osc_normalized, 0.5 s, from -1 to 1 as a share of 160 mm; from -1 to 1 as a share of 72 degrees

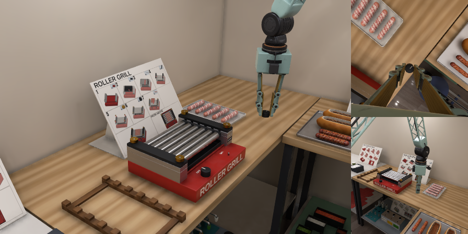R 668 -214 128, 1 -2 -100, -87 -49 0, 30. Base. Camera 195 1043 688, 54 -73 -42, -80 -60 1

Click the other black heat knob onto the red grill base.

[0.010, 0.842, 0.210, 0.000, -0.002, 0.609, 0.98, 0.000, 0.000, 0.000]
